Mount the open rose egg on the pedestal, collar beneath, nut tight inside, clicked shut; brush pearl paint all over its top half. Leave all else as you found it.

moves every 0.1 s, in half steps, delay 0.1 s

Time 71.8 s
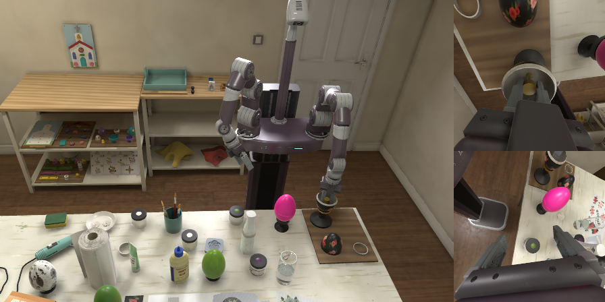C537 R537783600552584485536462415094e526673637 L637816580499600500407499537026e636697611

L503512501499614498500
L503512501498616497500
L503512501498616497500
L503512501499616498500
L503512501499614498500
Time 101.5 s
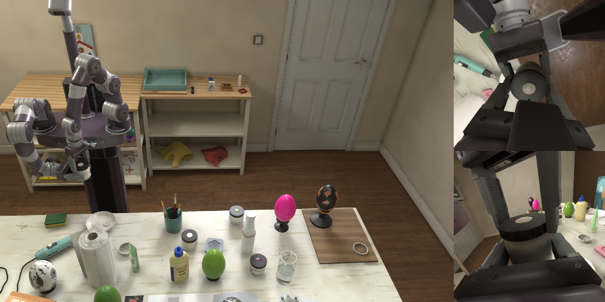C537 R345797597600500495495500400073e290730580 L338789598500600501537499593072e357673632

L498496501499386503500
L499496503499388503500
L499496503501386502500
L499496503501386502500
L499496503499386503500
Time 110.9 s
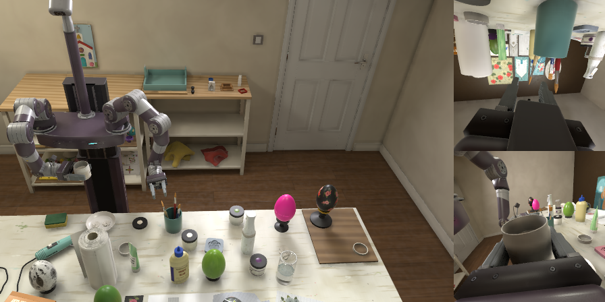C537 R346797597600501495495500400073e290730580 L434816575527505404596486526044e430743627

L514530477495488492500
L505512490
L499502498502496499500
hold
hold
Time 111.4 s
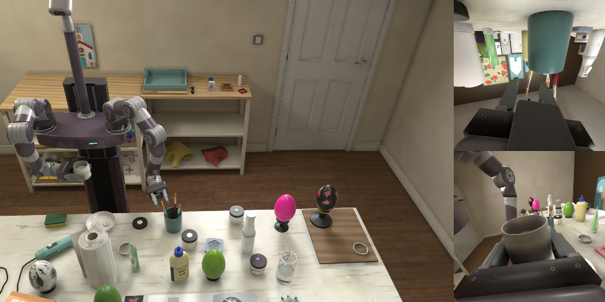C537 R346797597600500495495500400073e290731580 L436822570535500406592482534044e425754619

L504498491500500500480
L510498479
L515498467
L517498460
L516496461
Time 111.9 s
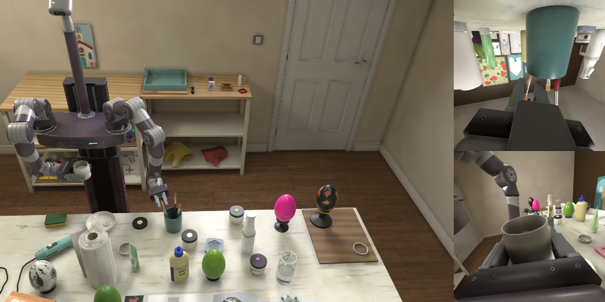C537 R346797597600500495495500400073e290731580 L439822564535500406592482534024e424753616

L514496463
L508496469
L508496479
L502498489500500500500
L499498498498500501476
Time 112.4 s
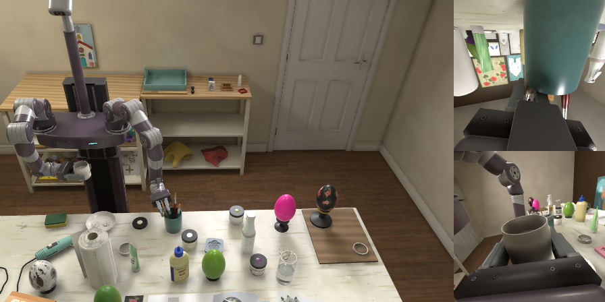C537 R346797597600500495495500400073e290731580 L443822555535500406592482534024e422753612

hold
hold
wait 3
R495498503 L497494502
R483500504 L497482502
R469504503501502502500 L493466500
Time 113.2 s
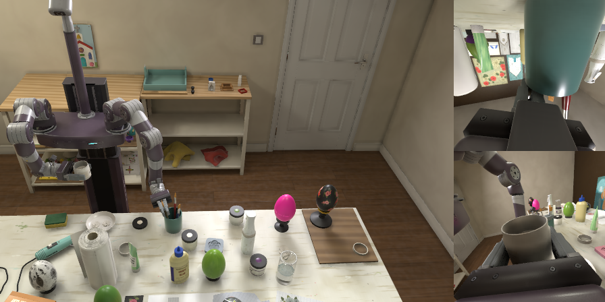C537 R346797597600500495495500400073e290731580 L443822555535500406592483534010e422753611

R449508502499502503500 L487450499
R429510500 L487436499
R421512498500502500500 L487428499
R420514497500504500500 L490424499499502498500
R422514497 L491418501500502496500
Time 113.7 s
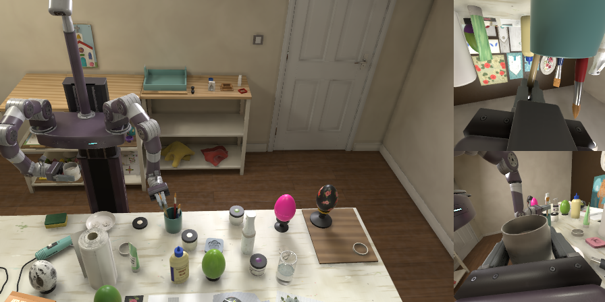C537 R331800597600501493493500400073e269733579 L441808555535500406592482534010e420739610

R428512499499502503500 L488414503500506488500
R444510498499504503500 L465426505498516468500
R464506499 L437446509498526449500
R483502499 L410454512496534434500
L391458515494538428500
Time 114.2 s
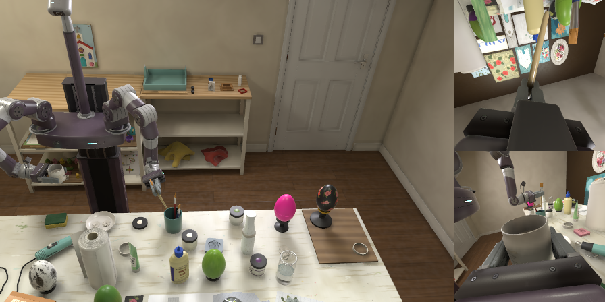C537 R314803596599502490490500401073e248735584 L432788556523494403589461524010e418723614

R499498503 L380460520490538425500
Re497500499 L378464521485536429500e477490512
L376466525482536431500
L374468526479534433500
L373472529474532433500
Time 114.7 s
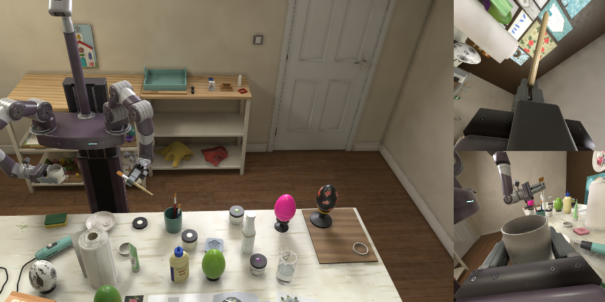C537 R314803596599502490490500400073e247735584 L401778561482482403550414507010e412719617

L375476530471532436500
L377478531468532439500
L377478534466530439500
L377480538461528439500
L378484540459528443500
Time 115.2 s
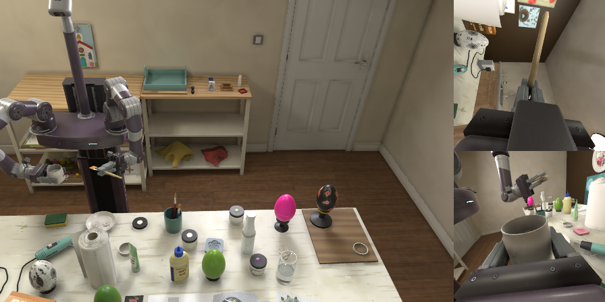C537 R314803595599502490490500400073e247735584 L367771568445479419497404527010e400714616

L379486541456528445500
L381488545452526447500
R501498502 L381492548448526448500
L385496550447524451500
L387498550447522453500
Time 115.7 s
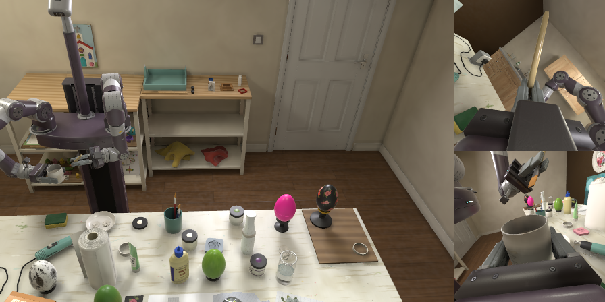C537 R313803595599502490490500400073e247735584 L334767579419485444465436568010e381708616

L390500551445522455500
L404504550451518460500
L423506542458514468500e450482518
L447506532469510477500e465488508
L470506519481506486500e479494504
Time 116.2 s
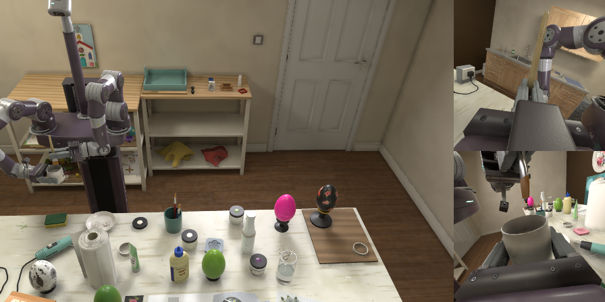C537 R313803596599502490490500400073e247735584 L307768592407497464464489593010e363702623

L488502510e489498502
Le497500499
L500500504499500498500
hold
L501498502
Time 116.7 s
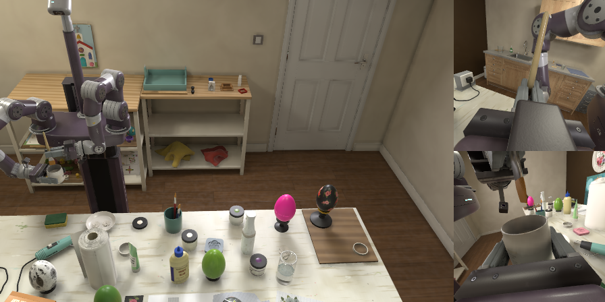C537 R313803595599502490490500400073e247735584 L302769594406500466466500594010e360701623

hold
hold
L504498502
L507498503
hold
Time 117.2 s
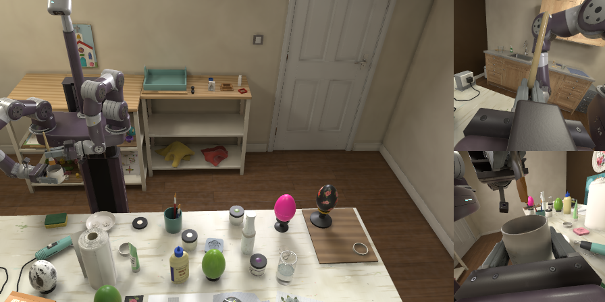C537 R313803595599502490490500400073e247735584 L303769594406500466466500594010e361700623

hold
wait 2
B499502499
B496505497
B493509495
B490513492
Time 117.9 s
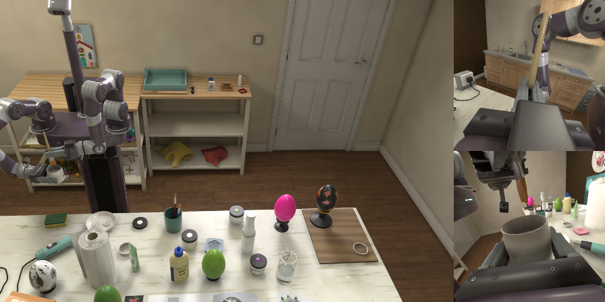C537 R314803596599502490490500401073e247735585 L303769594406501467467500594010e362700624

B487517490
B484521488
B481524486
B478528484
B476531482
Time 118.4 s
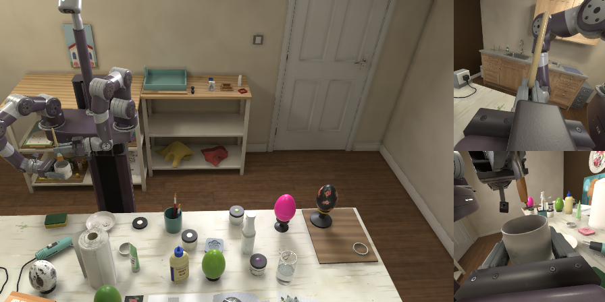C537 R320803605599502486486500401073e254735597 L310769604404500470470500596010e369700631

B474534480
B471538477
B469540476
B467543475
B465546473
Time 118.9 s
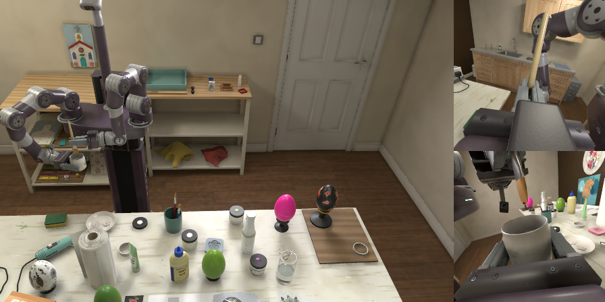C537 R334803622597502478478500403073e267735618 L323769621402500478478500598010e385700643

B464549472
B462551471
B461553469
B460553468
B458556467
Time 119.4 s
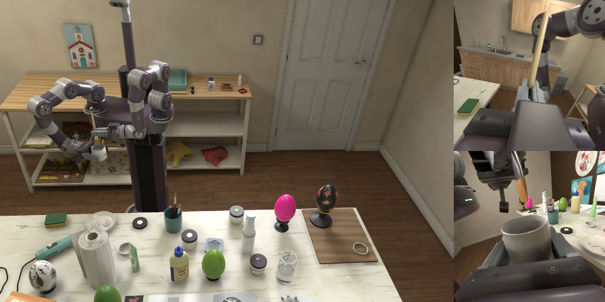C537 R355803642594502467467500406073e288735646 L345769643401500489489500599010e408700658

B458556468
B457557467
B457558466
B457558466
B457558466
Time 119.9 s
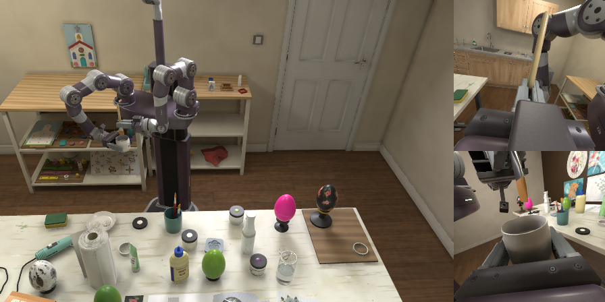C537 R382803663589502455455500411073e316735676 L372769666400500502502500600010e436700672

B456559466
B457558467
B457557467
B458556467
B459555468
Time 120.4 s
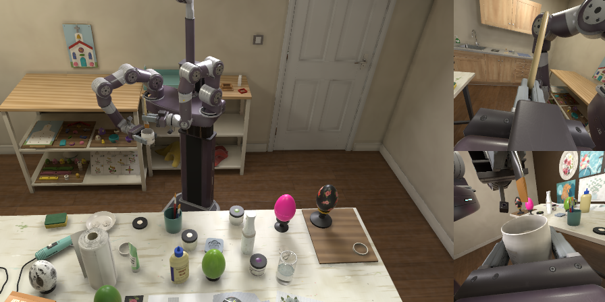C537 R412803681583502444444500417073e348735702 L402769685401500515515500599010e467700682

B460553469
B461551470
B463550471
B465547473
B466545474
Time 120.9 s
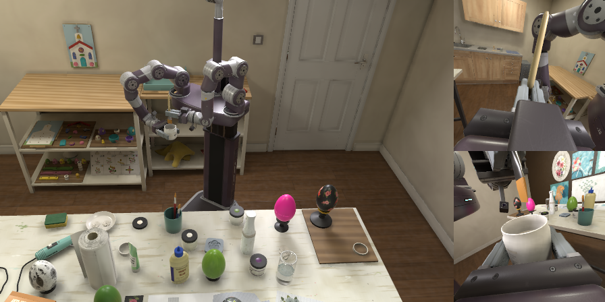C537 R441803693575502434434500425073e380735722 L432769698404500527527500596010e496700688

B468543475
B471539477
B472536479
B474533481
B477529482
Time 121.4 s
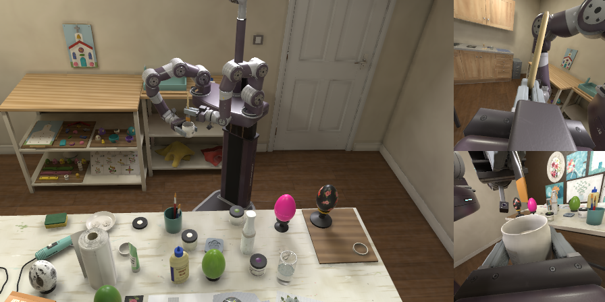C537 R465803700569502428428500431073e407735735 L456769706407500536536500593010e519700690

B480526484
B483522487
B485519489
B488515491
B491511493
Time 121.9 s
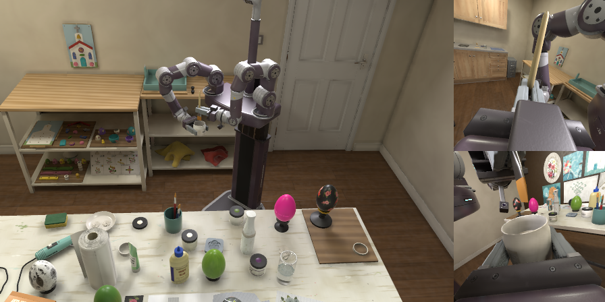C537 R480803704565502424424500435073e423735742 L471769710409500541541500591010e533700691

B495507496
B498504498
B498502499
B497504498
B494508495
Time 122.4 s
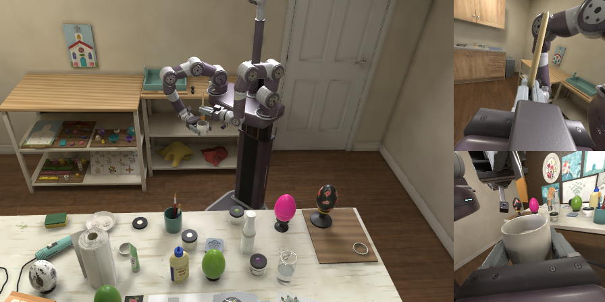C537 R483803704563502423423500437073e428735743 L475769711409500542542500591010e537700691

B490512493
B487516491
B485520488
B482524486
B479527484
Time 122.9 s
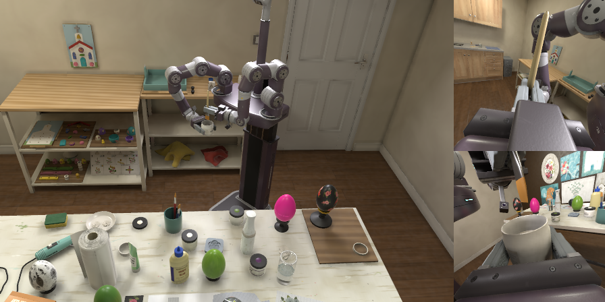C537 R491803706561502421421500439073e437735746 L483769713411500545545500589010e544700690

B477530482
B474534480
B472537478
B470540476
B468543475
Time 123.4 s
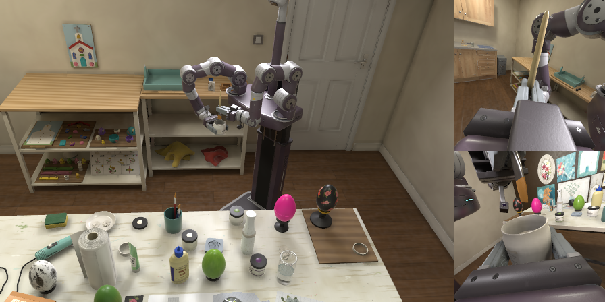C537 R510803708555502417417500445073e459735752 L502769715414501552552500586010e562700689

B465546473
B464548472
B462550471
B461552470
B460553469
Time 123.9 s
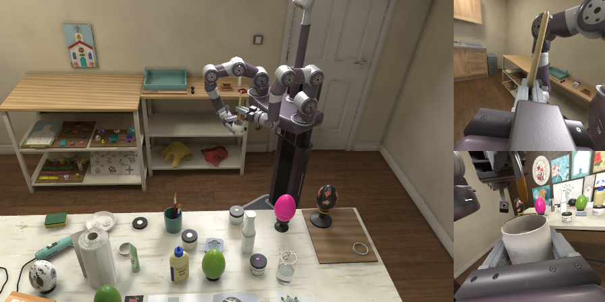C537 R538803709546502411411500454073e492735758 L531769717420500560560500580010e587700684

B459555467
B458557467
B458557467
B456558466
B456559465
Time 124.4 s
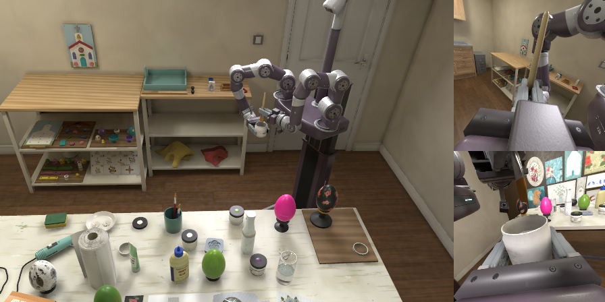C537 R571803706535502406406500465073e531735760 L565769714428500570570500572010e616700675

B457559466
B456560465
B456559466
B458557467
B458556467
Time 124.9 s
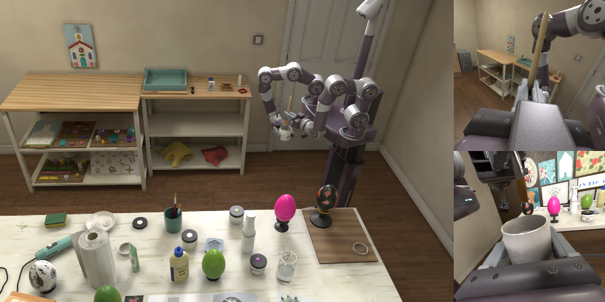C537 R605803698522502402402500478073e573735757 L601769707438500579579500562010e646700661

B459555467
B460553469
B461552470
B463549471
B464548472
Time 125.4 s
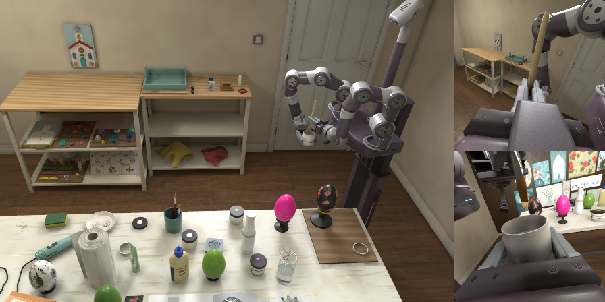C537 R636803686509502400400500491073e612735749 L633769696449500586586500551010e672700645

B466545474
B468543474
B470539476
B472537478
B474534480
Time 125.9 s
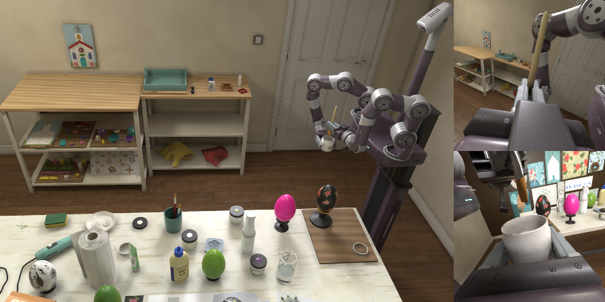C537 R660803674499502400400500501073e642735740 L657769685458500591591500542010e691700630

B477531482
B480527485
B482523487
B485519488
B488515490
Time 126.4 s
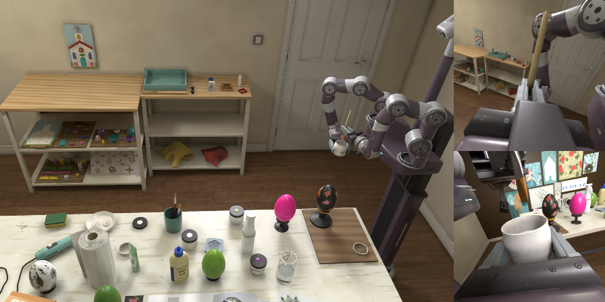C537 R675803665493502400400500507073e661735731 L673769675464500593593500536010e703700618

B491512493
B493508496
B496504498
hold
hold
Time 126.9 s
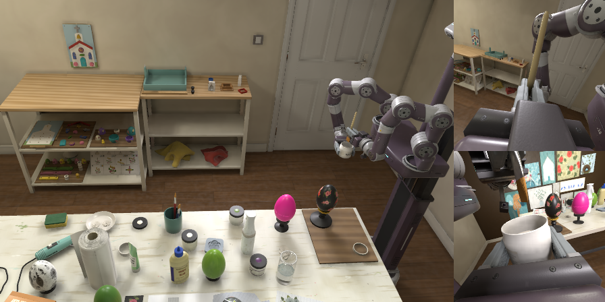C537 R680803661490502401400500510073e668735728 L679769672466500594594500534010e708700614

hold
hold
hold
hold
L504510500
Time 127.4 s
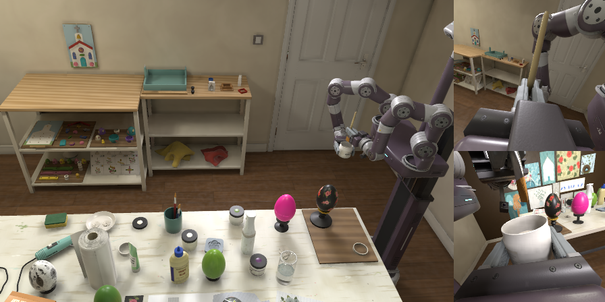C537 R680803662490502400400500510073e668735728 L678769672466500594594500534010e708700614

L504524502
L502540503
L503552505
L505558504500500500500
L505556504
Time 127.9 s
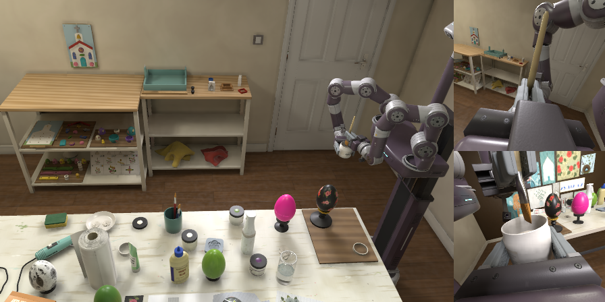C537 R680803662490502401400500510073e668735728 L679777673466500594594500534010e703709616

L507544503500500500500
L506530501
L508514502
L510502501
L500498496
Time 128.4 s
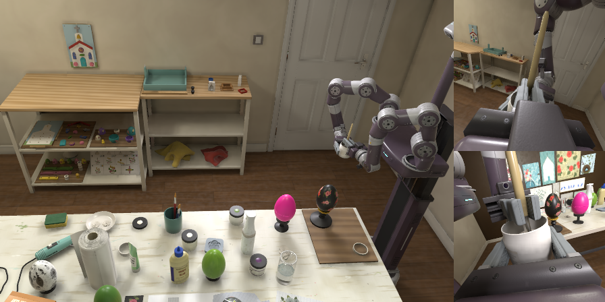C537 R680803662490502401400500510073e668735728 L680788674467500594594500533010e699719619

L488498493
L498498497
L513498501
L507498500
L492498495
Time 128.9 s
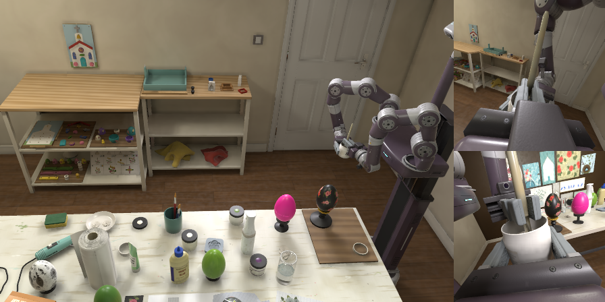C537 R680803662490502400400500510073e668735728 L680788674466500594594500534010e699719619

L499498498
L513498501
L506498498
L492498495
L495498496
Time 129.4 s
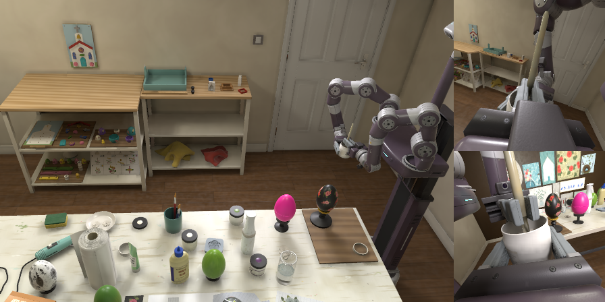C537 R680803662490502400400500510073e668735728 L680788674466500594594500534010e699719619

L504496500
L507482500
L507464500
L506442498
L503424493501502502500
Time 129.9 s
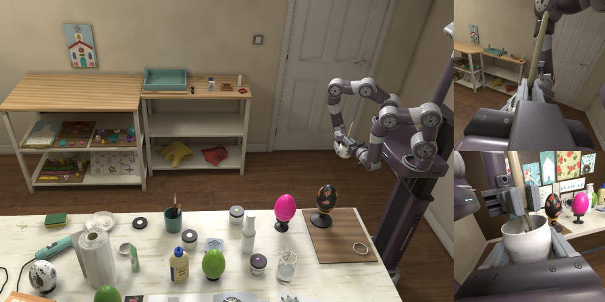C537 R680803662490502400400500510073e668735728 L679784674466500594594500534010e700715618

L496424472504508510500
L490436447506512517500
L479468419506510520500
L472502397503508519500
L472524390500504519500
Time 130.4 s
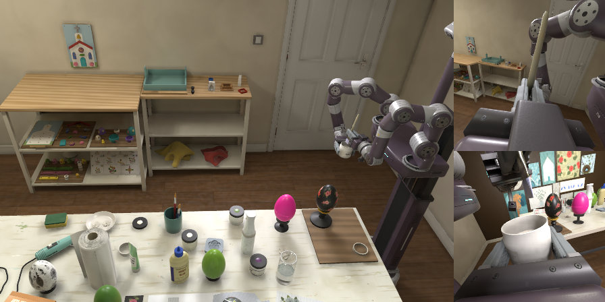C537 R680803662490502401400500510073e668735728 L677768664473495596596509528010e704703606

L475536390497502518500
L477542394497500518500
L479546397496498519500
L481550396493494519500
L482550393490492518500
